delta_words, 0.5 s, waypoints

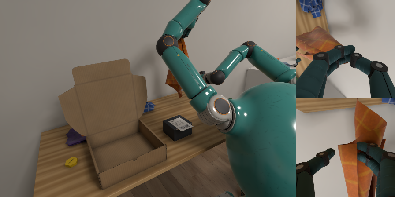R 250 337 1031, -33 30 89, -94 1 -34, 40, tips 0 -29 145, 12 27 147, -12 27 146. L 178 62 1043, -35 67 66, -15 -73 67, 0, tips 0 4 142, 12 8 141, -12 -1 145. Base. Camera 1362, -3 39 92, 100 9 0

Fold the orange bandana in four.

R near 1 tipaway 0t500500500i500501500m500501500 L right 0 open 1t500482489i500508494m500519489
